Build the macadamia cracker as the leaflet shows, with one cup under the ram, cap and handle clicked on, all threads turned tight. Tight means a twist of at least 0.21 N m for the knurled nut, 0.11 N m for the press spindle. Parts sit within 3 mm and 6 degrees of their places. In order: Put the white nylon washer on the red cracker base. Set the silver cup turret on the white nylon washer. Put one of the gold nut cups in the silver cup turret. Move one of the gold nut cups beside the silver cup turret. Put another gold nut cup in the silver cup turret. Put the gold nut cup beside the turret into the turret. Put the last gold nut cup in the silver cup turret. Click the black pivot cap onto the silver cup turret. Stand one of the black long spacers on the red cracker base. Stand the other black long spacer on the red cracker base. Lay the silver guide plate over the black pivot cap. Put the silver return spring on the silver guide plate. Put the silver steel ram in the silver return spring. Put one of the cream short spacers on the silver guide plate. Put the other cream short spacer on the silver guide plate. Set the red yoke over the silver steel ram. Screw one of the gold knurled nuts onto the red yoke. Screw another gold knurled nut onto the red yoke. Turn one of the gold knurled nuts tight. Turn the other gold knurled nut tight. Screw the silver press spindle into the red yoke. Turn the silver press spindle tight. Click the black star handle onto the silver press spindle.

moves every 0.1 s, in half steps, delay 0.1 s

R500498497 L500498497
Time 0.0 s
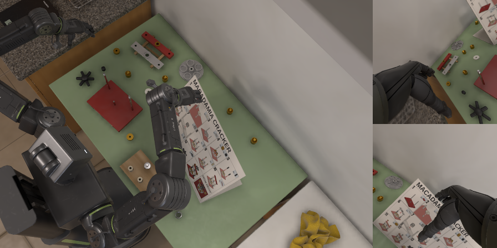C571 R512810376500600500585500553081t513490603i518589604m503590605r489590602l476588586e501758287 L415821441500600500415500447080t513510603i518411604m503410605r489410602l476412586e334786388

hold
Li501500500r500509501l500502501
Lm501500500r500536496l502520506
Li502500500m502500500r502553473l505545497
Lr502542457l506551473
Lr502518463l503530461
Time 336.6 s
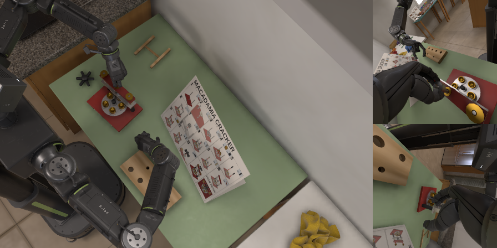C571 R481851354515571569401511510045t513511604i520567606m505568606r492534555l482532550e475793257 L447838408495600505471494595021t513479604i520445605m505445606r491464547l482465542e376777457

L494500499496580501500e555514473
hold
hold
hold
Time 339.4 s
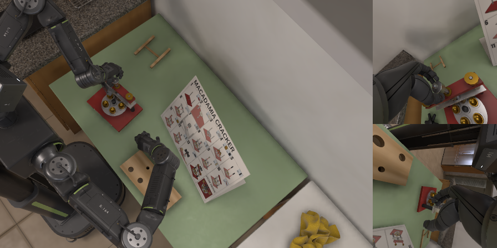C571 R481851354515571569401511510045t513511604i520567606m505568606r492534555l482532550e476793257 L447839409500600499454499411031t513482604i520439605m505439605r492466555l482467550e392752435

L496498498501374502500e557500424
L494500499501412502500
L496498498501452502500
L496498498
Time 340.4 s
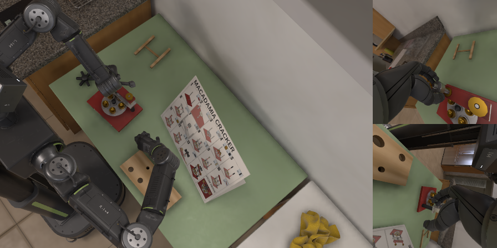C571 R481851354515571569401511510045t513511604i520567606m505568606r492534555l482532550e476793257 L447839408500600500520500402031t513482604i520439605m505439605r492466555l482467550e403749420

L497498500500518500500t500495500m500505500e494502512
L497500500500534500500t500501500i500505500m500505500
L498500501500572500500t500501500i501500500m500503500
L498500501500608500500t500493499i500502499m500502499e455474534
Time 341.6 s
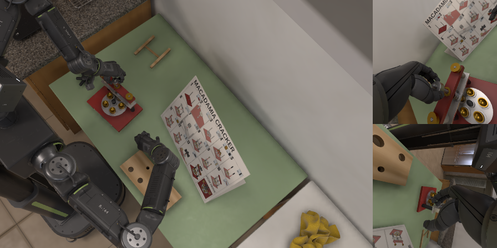C571 R481851354515571569401511510045t513511604i520567606m505568606r492534555l482532550e475793257 L447839408498600500402498480021t514478604i520444605m505444605r492466552l483466546e378752445

L496500501498574497500
L496500501499564498500e505462474
L500498503499560498500r500499498l500499499e501490492
L501498502499566498500
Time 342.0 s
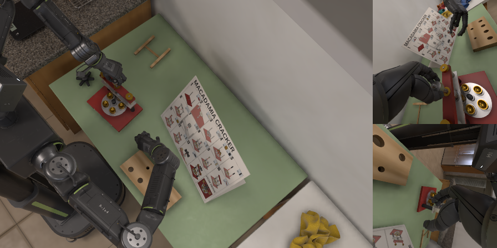C571 R481851354515571569401511510045t513511604i520567606m505568606r492534555l482532550e475793257 L447839408499600500404499529021t513477604i520444605m505443605r492466550l482466544e373751447

L501498502499576498500e469638579
L497500502499586498500
L496500505497604500500m500506498r500499499l500499499
L497500502497622500500
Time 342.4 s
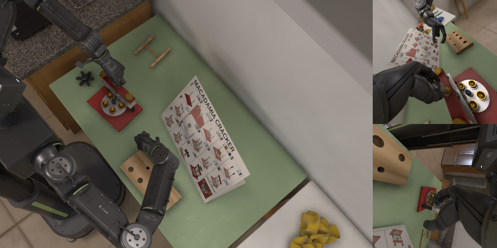C571 R481850354515571569401511510045t513511604i520567606m505568606r492534555l482532550e475793257 L447839408499600501423499564021t513478605i520445605m505444605r492465548l482465544e370765455

L498500501497638500500e567596492
L498500501497646500500e588560471
L497498500496618501500t498486496m500508498
L499498498497572500500
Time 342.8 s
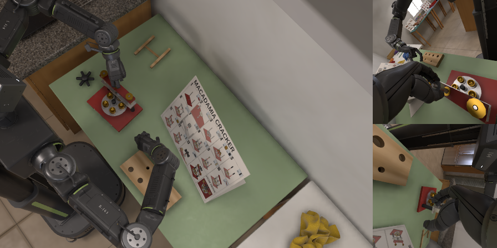C571 R481851354515571569401511510045t513511604i520567606m505568606r492534555l482532550e476793257 L447839408500600501484499599021t514477605i520444605m505444605r492464547l482464543e378782456

hold
hold
L497498500501502502500
Lt497485495
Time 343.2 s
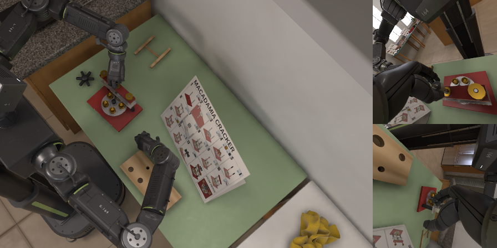C571 R481851354515571569401511510045t513511604i520567606m505568606r492534555l482532550e475793257 L447839408501600499515501599021t514478605i520445605m505444606r492464547l482464543e384784454

hold
hold
L497498500500484500500t498490497i499505498m500505498e491494504
L498498501500462500500t500498500i500501500m500501500
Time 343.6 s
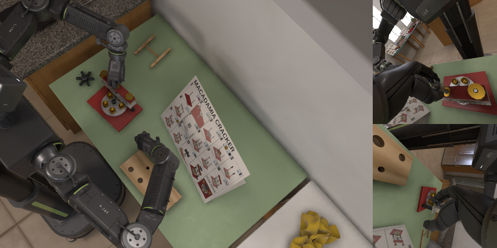C571 R481851354515571569401511510045t513511604i520567606m505568606r492534555l482532550e475793257 L447839408500600500516500599021t513478604i520445605m505444606r492464547l482464543e384784454

L498498501502424499500t501500500i500499500m500499500e447474523
L498498501502390499500t501501500i500498500m500499500
L498500501500364500500t500501500i500498500m500498500e426430519
L497498500499360498500t500502500i500498500m500497500
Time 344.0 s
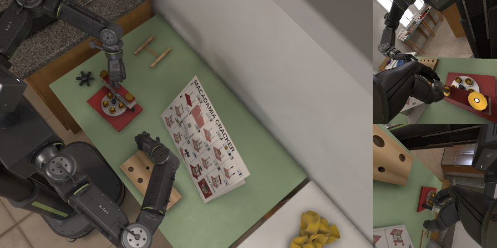C571 R481851354515571569401511510045t513511604i520567606m505568606r492534555l482532550e475793257 L447839408500600501482499598024t513480605i521443606m505443606r492464547l482464543e378781456

L496496498496384498500t500503500i500497500m500497500
L495494496498418497500
L495496496498442497500r500500501l500500501e509404458
L496498498499454498500i499500500l500501503e526392438
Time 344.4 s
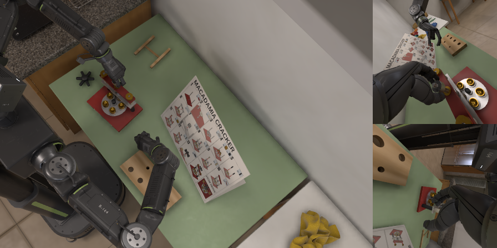C571 R481851354515571569401511510045t513511604i520567606m505568606r492534555l482532550e475793257 L447839409499600501424499565030t513482605i521439606m505439606r492464547l482464543e370765455

L498498501499456498500r500501505l501502505e538384418
L496500501500458500500t499500500r500501503l500501503e538404421
L493500498500454503500l501502503
L492502496500428503500r500500502l500501502
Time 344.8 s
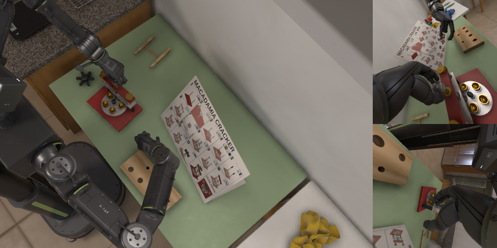C571 R481851354515571569401511510045t513511604i520567606m505568606r492534555l482532550e475793257 L447839409500600500410500543031t513483605i520439605m505439606r492465551l482466547e375748444

L496498501500396500500l500501502
L500494507502368496500e527562525
L504492505501354494500m501501499r500500502l500500501
L503494500502350496500e592506453
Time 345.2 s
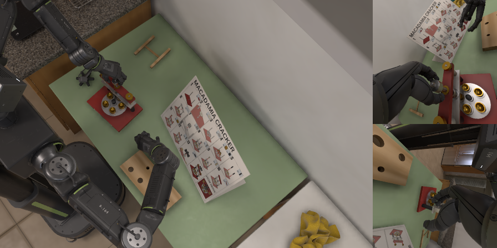C571 R481851354515571569401511510045t513511604i520567606m505568606r492534555l482532550e476793257 L446840408497600500400497496031t512483605i520439606m505439606r492465553l482467549e375756449

L500496497503350498500e609476415
L499498498503350500500r500501501e611444375
L496498498503350500500e603440358
L497498500503350500500
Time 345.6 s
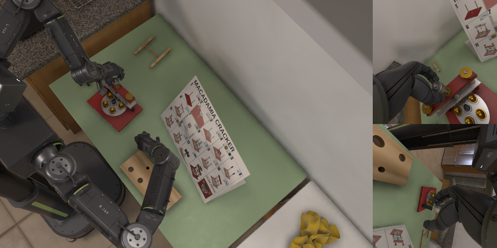C571 R481851354515571569401511510045t513511604i520567606m505568606r492534555l482532550e475793257 L447839408499600498436498423031t512483605i520439606m506439605r492466555l482467550e390754439

L494498499503356500500e572490400
L496498498503392500500
L496498498501438502500
hold
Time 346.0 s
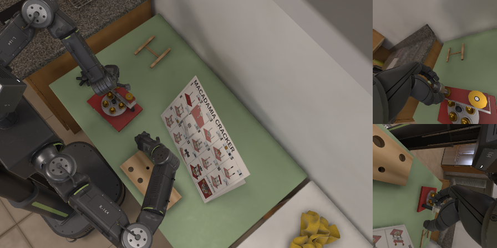C571 R481851354515571569401511510045t513511604i520567606m505568606r492534555l482532550e476793257 L447839409501600500509500400031t512483605i520439606m506439605r492466555l482467550e402750422

hold
hold
hold
L497500500500502500500t500494500i500506500m499505500
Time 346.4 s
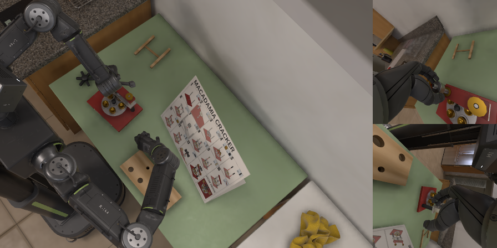C571 R481851354515571569401511510045t513511604i520567606m505568606r492534555l482532550e476793257 L447839408500600500520500402031t512483605i520439606m506439605r492466555l482467550e403750421

L494500499500506500500
L494500499500518500500t500495500i500506500m500505500
L496498501500536500500t500499500i500502500m501500500e487502520
L497500500500572500500t500493498i499504499m500502499e474488525
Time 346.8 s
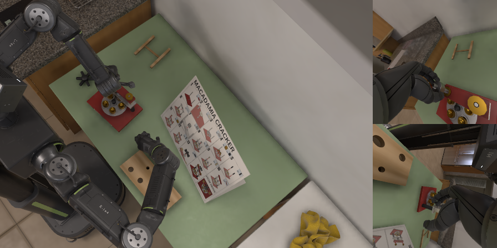C571 R481851354515571569401511510045t513511604i520567606m505568606r492534555l482532550e476793257 L447839408500600500517500401023t513479605i520443606m505443605r492466555l482467550e403750421

L497500500500608500500t500487496i499507498m500505498r500500498l501500498e455476534
L497500500500634500500t500486496e438482560
L494500499500644500500t501485496i499507498m500505498r500500497e420518603
L496498501499648498500t501485496i499508498m499506498l501500498
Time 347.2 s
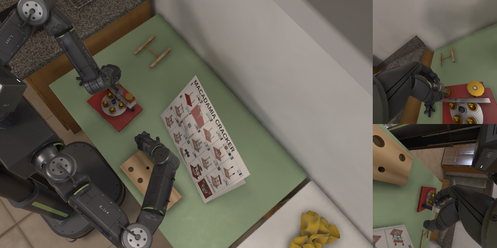C571 R481851354515571569401511510045t513511604i520567606m505568606r492534555l482532550e475793257 L447840408500600500467500406021t513478604i520444606m505444605r492466554l482467548e397747426

L496500501499648498500r500500498
L496498501499650498500m500506498r500500498l500500498e398532590
L494500499499646498500e402544582
L496500501499626498500t499485496r499500498l500500498e422548567
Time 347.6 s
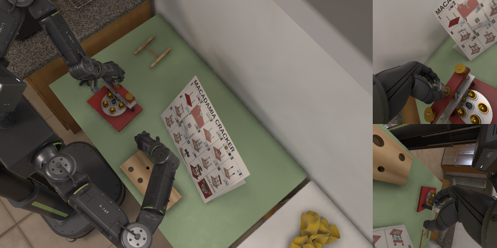C571 R481851354515571569401511510045t513511604i520567606m505568606r492534555l482532550e475793257 L447840408499600500408499460021t514478604i520444606m505444605r492467551l483467546e382752443

L496500501498602497500
L496500501498582497500t500486496r500499498l500499498
L496498501499574498500e497480490
L498498501499572498500
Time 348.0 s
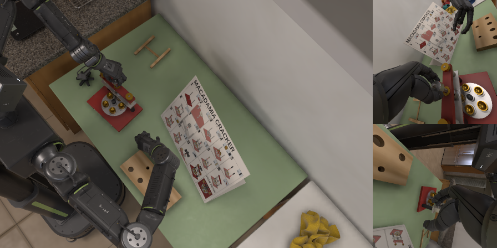C571 R481851354515571569401511510045t513511604i520567606m505568606r492534555l482532550e475793257 L447840408499600500403499523021t512477604i520444606m505443605r492467549l482467544e372755450

L501498502499576498500
L498498501499580498500t502487496m500508497r499499499l500499500
L497500502499590498500e498622544
L497500502497608500500
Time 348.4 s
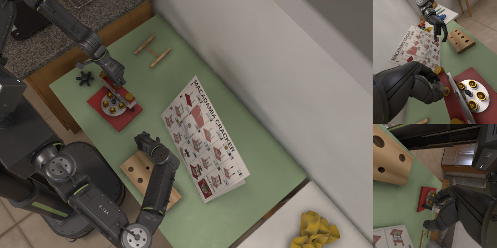C571 R481851354515571569401511510045t513511604i520567606m505568606r492534555l482532550e475793257 L447840408499600501420499561021t512478604i520444606m505444605r492465548l482466543e370763455

L497500500497628500500e552602503
L497498500497642500500
L497498500497636500500e589556468
L497498500497596500500i499508497m500506498r500499499l500499499
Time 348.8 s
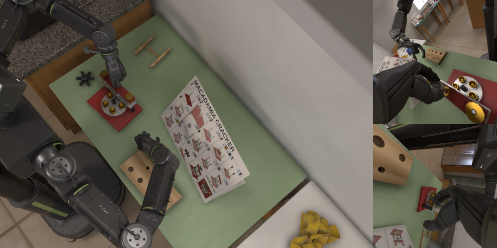C571 R481851354515571569401511510045t513511604i520567606m505568606r492534555l482532550e475793257 L447840408499600501474499596021t513478604i520444606m505444605r491465548l482465543e376780457

hold
hold
hold
hold
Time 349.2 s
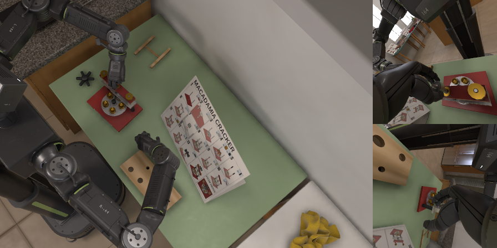C571 R481851354515571569401511510045t513511604i520567606m505568606r492534555l482532550e475793257 L447840408500600499515501599021t513478604i520445605m506444605r491464547l482464542e384784454

L497498500500484500500i499507498
L497498500500462500500t500494499i499503499m500502499
L496498501500424500500t500501500i500499500m500499500e445478524
L496498501502390499500i500499500m500499500
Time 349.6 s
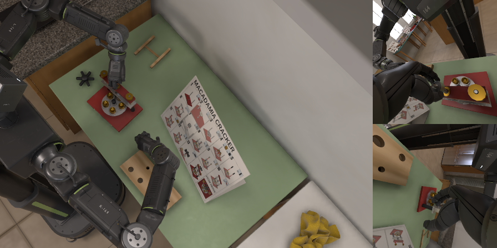C571 R481851354515571569401511510045t513511604i520567606m505568606r492534555l482532550e475793257 L447840408500600500508500600022t513478604i520444605m506443605r491464547l482464542e383784454

L496498501502366499500t501501500i500498500m500498500e425428520
L497498500499360498500t501502500i500498500m500498500
L497496500498384497500t500503500i500498500m500498500e465388484
L498496497495416496500e493392468
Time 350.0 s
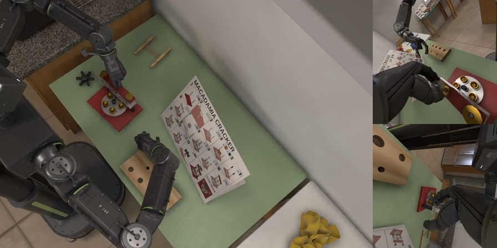C571 R481851354515571569401511510045t513511604i520567606m505568606r492534555l482532550e475793257 L447840409499600502445498583026t513480604i521441605m506441605r491464547l482464542e372775457

L496496498498442497500i500499500r500500501l500500501
L498498497499454498500r500501503l500501503e527394439
L498498501500456500500i499499500l501502505e538390421
L494498499498458501500r500501505l500501503e532416433
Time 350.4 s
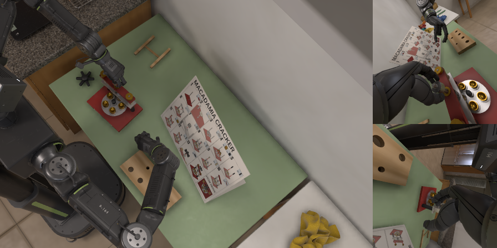C571 R481851354515571569401511510045t513511604i520567606m505568606r492534555l482532550e476793257 L447840408500600500416500554030t513482604i521440605m506439605r491465548l481465544e372757451

L492500499500452503500l501501504
L490500497500422503500r500500503l501501503
L497500502502388499500
L502494506502362496500r500500502l500500501e535562519
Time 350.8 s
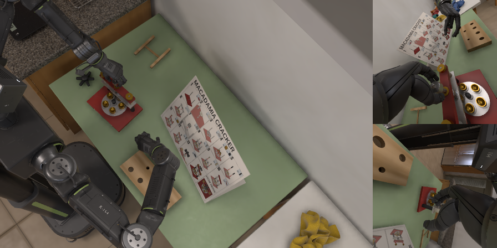C571 R481851354515571569401511510045t513511604i520567606m505568606r492534555l482532550e476793257 L446841408497600500404498529031t513482604i520439605m506439605r491466553l482467549e374750446

L504492505502350493500m499502500l500500501
L503494500502348496500e598500443
L500496497503350498500r500501501e609472409
L498498497503350500500e610440371
